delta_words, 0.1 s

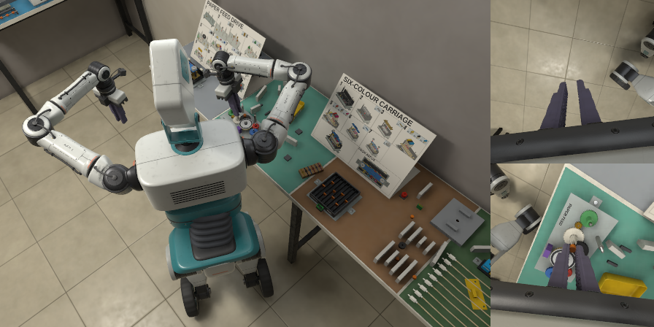R -104 1251 1134, 17 98 -10, 49 0 87, 11. L -582 1212 1082, 0 100 0, 86 0 -50, 19. Base. Camera 2150, -5 82 57, 100 6 0

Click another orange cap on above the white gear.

R down 4 away 1 close 11 L tipaway 0 B500500500
